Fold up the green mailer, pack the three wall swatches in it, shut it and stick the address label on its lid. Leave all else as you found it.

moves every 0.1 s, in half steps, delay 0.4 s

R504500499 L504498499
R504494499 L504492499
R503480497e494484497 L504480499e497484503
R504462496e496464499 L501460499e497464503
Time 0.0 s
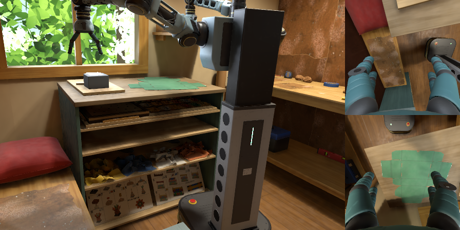C517 R531499676500600500405500468112t519434631i519566631m481566631r481434631e595464639 L406518551500600500595500532112t519566631i519434631m481434631r481566631e473465512

R504444496e494448497 L501442499e497448503
R506434497e492444494 L504434499e497442503
R504434499e492444494 L504434499e497442503
R504444499e497444500 L504444499e497442503
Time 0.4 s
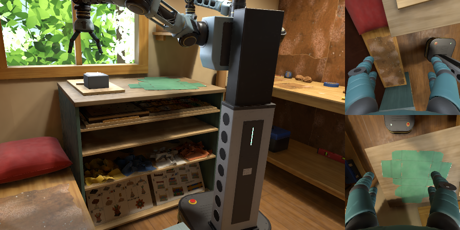C517 R531497676500600500405500468112t519434631i519566631m481566631r481434631e595463639 L406516551500600500595500532112t519566631i519434631m481434631r481566631e473465512

R503462497e501456504 L501462499e496456501
Re503474503
hold
R504498499
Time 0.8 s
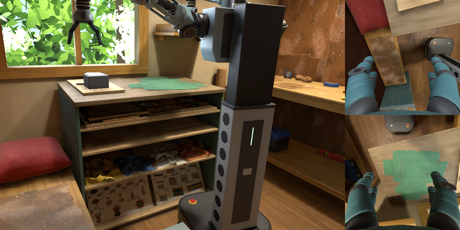C517 R531487676500600500405500468112t519434631i519566631m481566631r481434631e594454638 L406506551500600500595500532112t519566631i519434631m481434631r481566631e473456512

hold
hold
hold
B500500506
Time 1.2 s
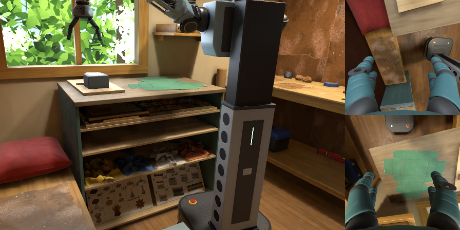C517 R531484676500600500405500468112t519434631i519566631m481566631r481434631e595449639 L406503551500600500595500532112t519566631i519434631m481434631r481566631e473451512

B500500521
B500500540
B501500553
B501500556
B500500550
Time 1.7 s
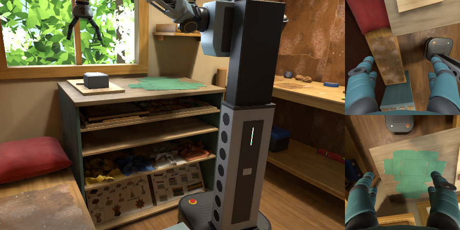C517 R530484676500600500406500467112t519434631i519566631m481566631r481434631e595449639 L406503550500600500594500533112t519566631i519434631m481434631r481566631e473451512

B500500535
B500500516
hold
hold
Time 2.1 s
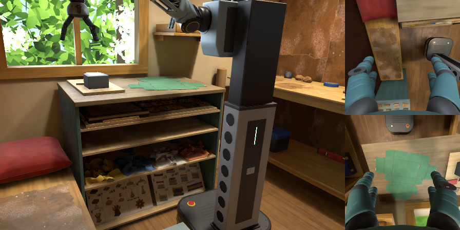C517 R514484668500600500411500455112t519434631i519566631m481566631r481434631e583449640 L408503526500600500589500545112t519566631i519434631m481434631r481566631e480451498

hold
hold
hold
hold
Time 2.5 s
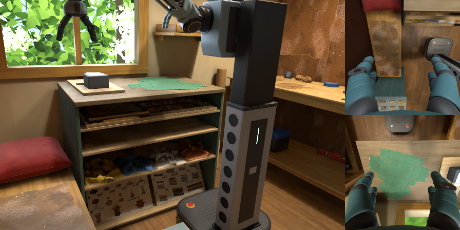C517 R507484663500600500414500449112t519434631i519566631m481566631r481434631e578449640 L411503515500600500586500551112t519566631i519434631m481434631r481566631e484451491

R506500500
hold
hold
hold
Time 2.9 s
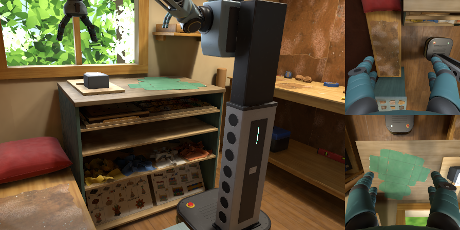C517 R507484663500600500414500449112t519434631i519566631m481566631r481434631e578449640 L410503516500600500586500551112t519566631i519434631m481434631r481566631e483451491

hold
hold
hold
hold
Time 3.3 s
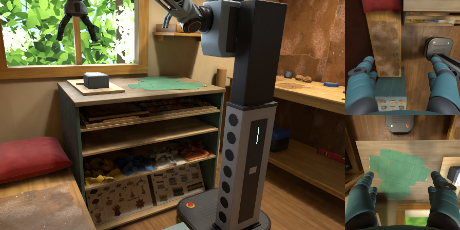C517 R507484663500600500414500449112t519434631i519566631m481566631r481434631e578449640 L410503516500600500586500551112t519566631i519434631m481434631r481566631e483451491

L504500504503500500500
L504512521508496500500
L502532554520490497500
L505554596535480493500
L512572646554468486500e472538505
L524582695569454477500
L540578741584438460500
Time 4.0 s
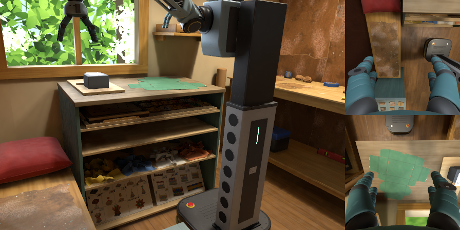C517 R507484663500600500414500449112t519434631i519566631m481566631r481434631e578449640 L411504518500600502586499552112t519566631i519434631m481434631r481566631e483451491

L560564778592420437500
L581540802594404407500
L596516809590392375500e442582543
L609498802578384339500e442586552
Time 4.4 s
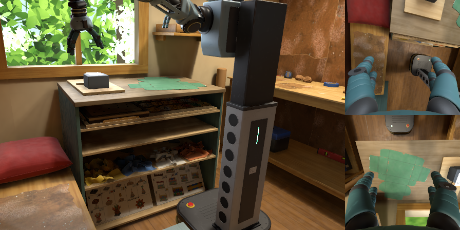C517 R507484663500600500414500449112t519434631i519566631m481566631r481434631e578449640 L412515542505595531574476562112t519566631i519434631m481434631r481566631e479456492

L618494782558382308500e439586569
L629508754533382280500e441578586
L648542719503388264500e445572599
L660576677475392266500e450558606
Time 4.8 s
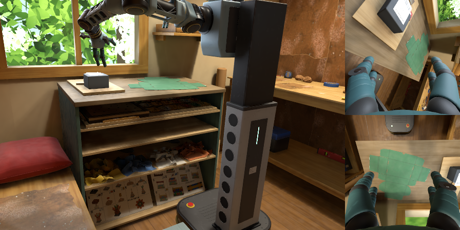C517 R507484663500600500414500449112t519434631i519566631m481566631r481434631e578449640 L424522590516561578512421560112t519566631i519434631m481434631r481566631e471467496

L657594626454402299500
L632584577436414352500
L604564532426432407500
L586540496418452451500
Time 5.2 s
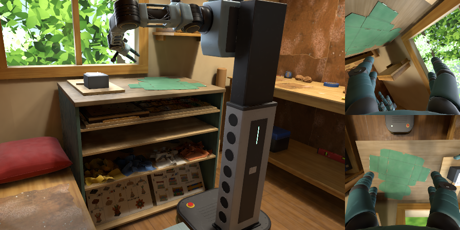C517 R507484663500600500414500449112t519434631i519566631m481566631r481434631e578449640 L443523631508526596406469517112t519566631i519434631m481434631r481566631e462480508

L584522465415472474500
L588508441414488487500
L593498420414502492500e494484562
L591488407417512495500e497488559
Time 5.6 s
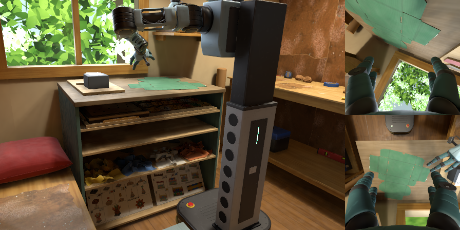C517 R507484663500600500414500449112t519434631i519566631m481566631r481434631e578449640 L462536645496554584417545467112t519566631i519434631m481434631r481566631e456485524

L586478399421518497500e497486551
L573470400429522499500
L560466407438522502500
L546468421449522502500
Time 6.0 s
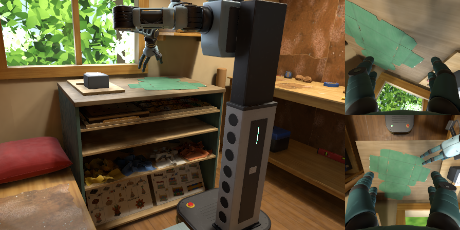C517 R507484663500600500414500449112t519434631i519566631m481566631r481434631e578449640 L475539635496586551424531443112t519566631i519434631m481434631r481566631e454482534

L533472437460518502500
L522478456473514501500
L513486476484508501500
hold
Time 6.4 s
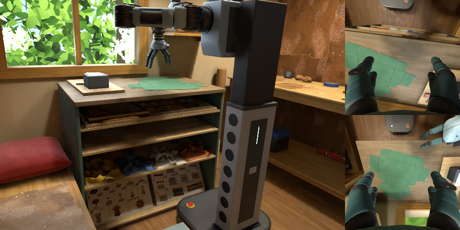C517 R507484663500600500414500449112t519434631i519566631m481566631r481434631e578449640 L487535619500599516418509443112t519566631i519434631m481434631r481566631e454480541

hold
hold
hold
hold
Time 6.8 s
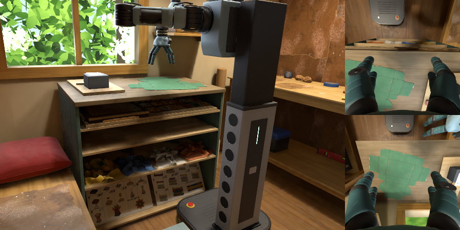C517 R507484663500600500414500449112t519434631i519566631m481566631r481434631e578449640 L490532612500600501414501449112t519566631i519434631m481434631r481566631e454478544

hold
L504498499
hold
hold
L504498499
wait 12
R500500494499496504500
R489504489493490510500
R473508476486480523500
R455510463477468534500e513506516
R441506449470460549500e521502527
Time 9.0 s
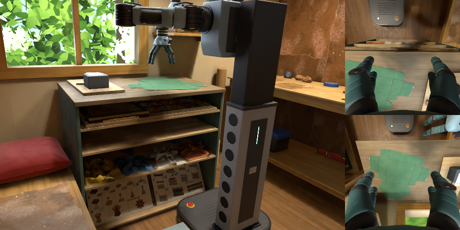C517 R507484663500600500414500449112t519434631i519566631m481566631r481434631e578449640 L490532612500600500414500449112t519566631i519434631m481434631r481566631e454478544

R427496432464454563500e529504533
R419478417458452580500e539508543
R416452409454456593500e546512547
R419422412451464604500e555514550
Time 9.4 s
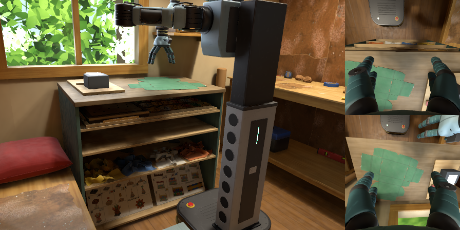C517 R503485660492599493419489442112t519434631i519566631m481566631r481434631e579449642 L490532611500600500414500449112t519566631i519434631m481434631r481566631e454478544

R427392423450480614500e562518554
R442370450450500617500e572520556
R460358488450522614500e577526556
R483364534452546600500e583530553
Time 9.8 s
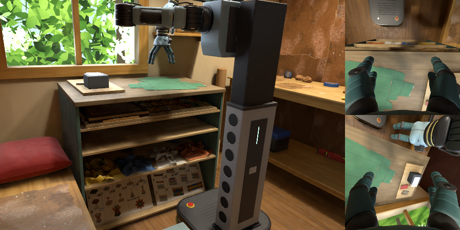C517 R489483648461586467448450431112t519434631i519566631m481566631r481434631e585450647 L490532611500600500414500449112t519566631i519434631m481434631r481566631e454478544

R505392579455568580500e589532550
R529440615460586551500e593536546
R550502631469596520500e592538539
R565568621483594486500e582540532
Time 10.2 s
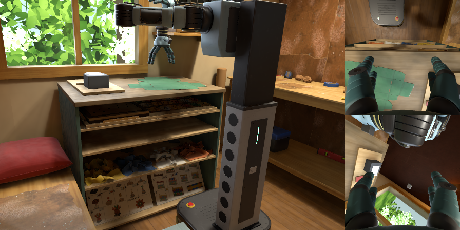C517 R477464637424538446495415447112t519434631i519566631m481566631r481434631e595452655 L490532612500600500414500449112t519566631i519434631m481434631r481566631e454478544

R578638597500584452500e566542525
R600702579511570417500e555540519
R632746561512552390500e555542516
R669766538507532373500e556540512
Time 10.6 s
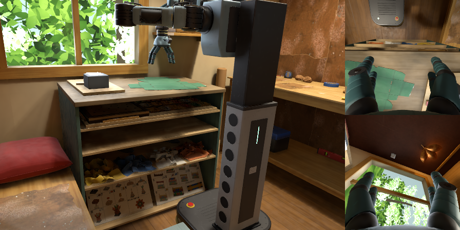C517 R478449652402497479510406466112t519434631i519566631m481566631r481434631e609456663 L490532612500600500414500449112t519566631i519434631m481434631r481566631e454478544

R699758503500510366500e556538509
R717730469493492367500e549532505
R721688442486476374500e544528502
R711646427480466385500e538530502
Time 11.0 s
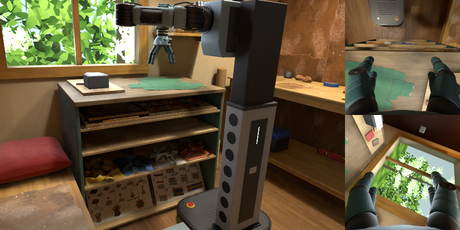C517 R492476669407529522466411469112t519434631i519566631m481566631r481434631e620463666 L491532612500600500414500449112t519566631i519434631m481434631r481566631e454478544

R692604424475462401500
R663570429475462418500
R631544442478466438500
R592526457482474456500
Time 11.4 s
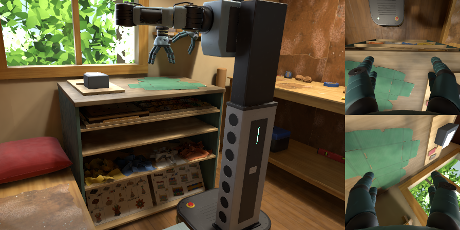C517 R524515668447582523416454470112t519434631i519566631m481566631r481434631e629469668 L491532612500600500414500449112t519566631i519434631m481434631r481566631e454478544

R555514474487484473500
R528506486
hold
hold
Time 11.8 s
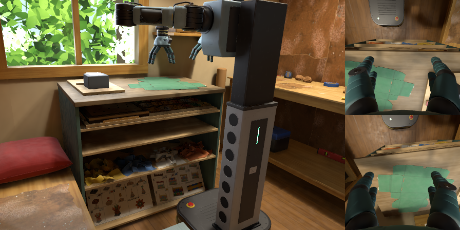C517 R553530656488599506411492455112t519434631i519566631m481566631r481434631e635472667 L491532612500600500414500449112t519566631i519434631m481434631r481566631e454478544

hold
hold
hold
hold
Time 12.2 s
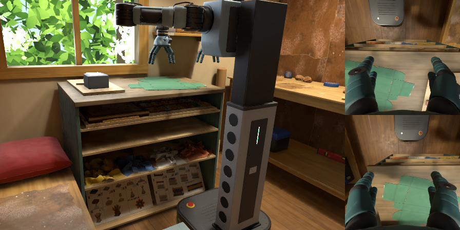C517 R560532653499600500414499449112t519434631i519566631m481566631r481434631e636473667 L491532612500600500414500449112t519566631i519434631m481434631r481566631e454478544

hold
R503498497
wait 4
B506502500
B516505500
B523507500
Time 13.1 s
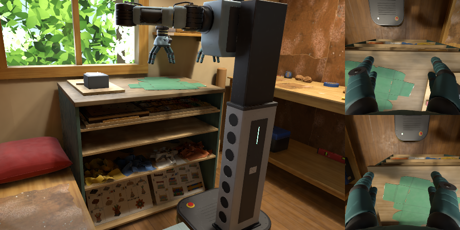C517 R560532653500600500414500449112t519434631i519566631m481566631r481434631e636473667 L491532612500600500414500449112t519566631i519434631m481434631r481566631e454478544

B520506500
hold
hold
hold
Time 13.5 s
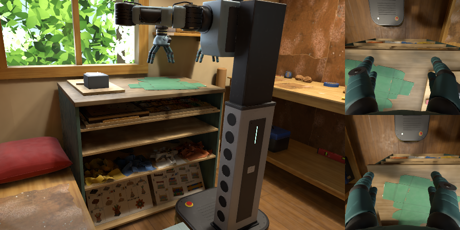C517 R558531655499600500414499449112t519434631i519566631m481566631r481434631e633473669 L489531614500600501414500449112t519566631i519434631m481434631r481566631e452478546

hold
hold
hold
hold
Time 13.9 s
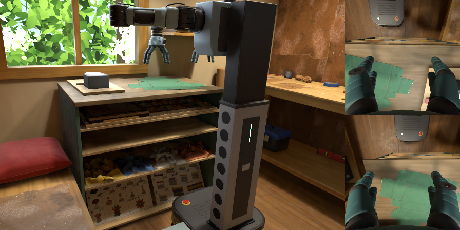C517 R554532659500600500414500449112t519434631i519566631m481566631r481434631e630472673 L484532617500600500414500449112t519566631i519434631m481434631r481566631e448478550

hold
hold
hold
hold
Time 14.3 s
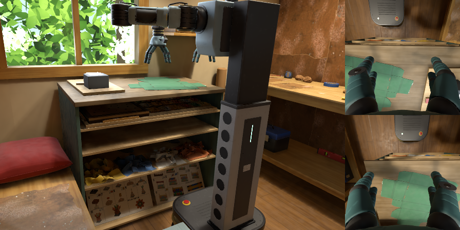C517 R554532659500600500414500449112t519434631i519566631m481566631r481434631e630473673 L484532617500600500414500449112t519566631i519434631m481434631r481566631e448478550

hold
R489514508500502500500 L500500500501502496500t500492500i500508500m500508500r500492500
R477530517500506500500 L501498499503502494500t500488500i500512500m500512500r500488500
R457556528500510500500 L501498496506504489500t500488500i500512500m500512500r500488500
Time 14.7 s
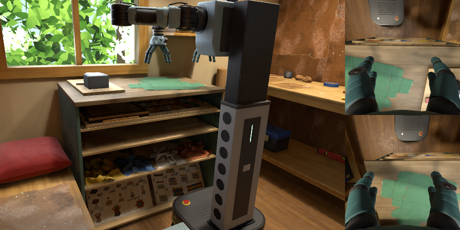C517 R555531658500600500414500449112t519434631i519566631m481566631r481434631e630472673 L485531617500600500414500449112t519566631i519434631m481434631r481566631e448478549

R442576538500514500500 L500498497507506485500t500491500i500510500m500510500r500490500
R429590547501516501500 L500500497507508482500t500494500i500510501m500510501r500490501
R425596552501518501500 L499500499509510480500t500497500i500503500m500503500r500497500
R423598553501518501500 L500500497509510480500t500493501i500511501m500511501r500489501
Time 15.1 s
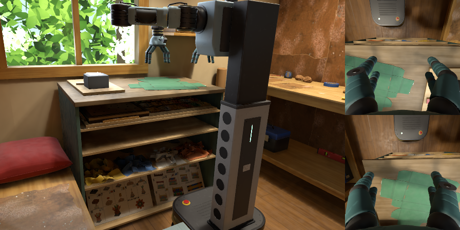C517 R552534660500600500413500450112t519434631i519566631m481566631r481434631e628473673 L485531617502600501414502449099t519557631i519442631m481442632r481558631e448478549

R425600555501518501500e415544491 L500500497509508480500t500484500i500523499m500523499r500477499
R426600553501518501500 L500500497509508480500t500497500i500504500m500503500r500496500
R427596552503518503500 L500500497509508480500t500506499i500492499m500492499r500508499
R437582545504516501500 L499498499507508485500
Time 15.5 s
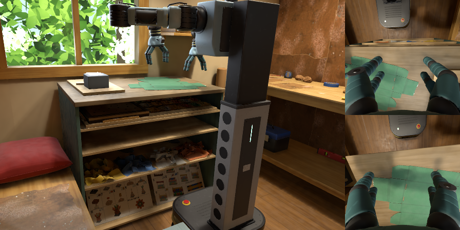C517 R541548668500600499409500458112t519434631i519566631m481566631r481434631e618479674 L485532617512599505412513454083t519550631i519451632m481451632r481549632e448479545

R452564534503512503500 L501498499507506487500
R470538521
R487518510501504501500
hold
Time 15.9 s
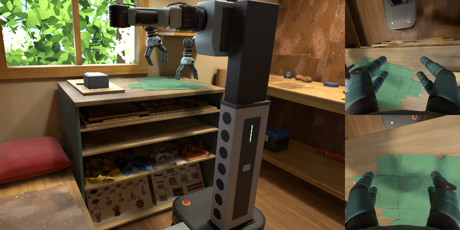C517 R529564676501600499405500467112t519434631i519566631m481566631r481434631e604487672 L485532617523597509412524459074t519546631i519457632m481456632r481543632e448480540

hold
hold
R501500499
R501502499 L506510497500498497500t500492495i500509493m500509493r500491493
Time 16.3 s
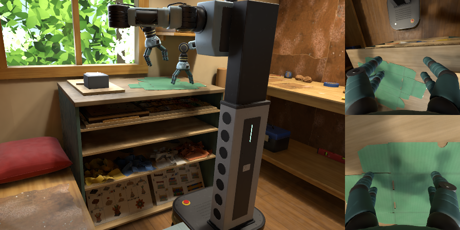C517 R524571680501600499404500471112t519434631i519566631m481566631r481434631e596492669 L485532617527596511413529461083t519550631i519451631m481451631r481549631e449480537

R501508499 L511530492501498493500t500488488i500511489m500511489r500489489
R501516499501500501500 L521562485506494486500t500484485i500515485m500515485r500485485
R501524499 L531594475511490480500t500485485i500515485m500515485r500485485
R501530499 L538620471514488475500t500488489i500513488m500512488r500487488
R503530497 L543632466517486472500t500490493i500510491m500510491r500490491
R503524497501500501500 L543628466516486473500t500492496i500509495m500509495r500491495
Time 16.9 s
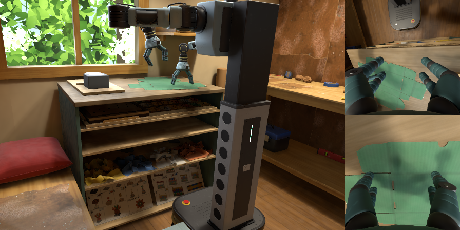C517 R524571680501600500404500472112t519434631i519566631m481566631r481434631e596492669 L485533617528595511413530461069t519542627i519457627m481457627r481543627e449481537

R504516499 L538618471516488476500t500499499i500502499m500503499r500498499
R507512496 L530592476511490483500t500495496i500509495m500509495r500491495
R513512490500496500500 L518562487t500499500i500502499m500502499r500498499
R524512479500492500500 L509536494503496494500t500495498i500508496m500507496r500492496
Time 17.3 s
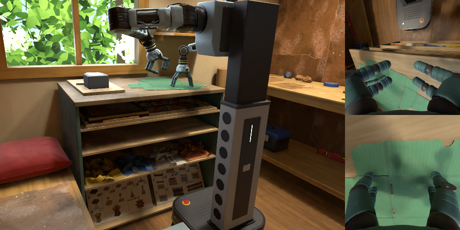C517 R523575679500600500404500472112t519434631i519566631m481566631r481434631e595495668 L490550613539590519420544459036t519526611i519473612m481473612r481527612e450485530

R539512462500486500500 L504520499t500500501i500499501m500499501r500501501
R550512448497482500500e545494515 L504514499
R558512440497480500500e548494515 L504510499
R563512435497478500500i500498501e549494513 L503510500t500501501
